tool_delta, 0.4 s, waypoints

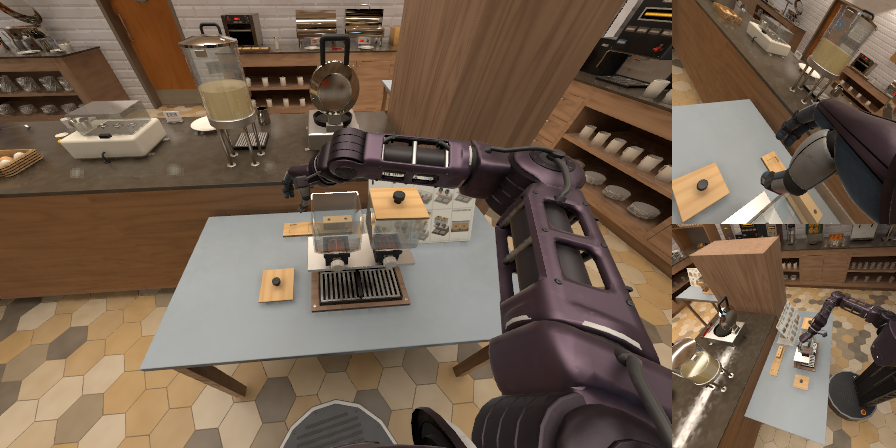R -93 330 396, -27 96 -2, -58 -15 80, 39, tips 13 14 104, 20 65 106, 6 65 106, -8 34 55, -18 33 50. Base. Head -14 46. Camera 711, 0 72 70, 100 0 0

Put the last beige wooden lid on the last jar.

R538523651488496534501t500500500m500500500r500500500l500500500 B500500500 E501500
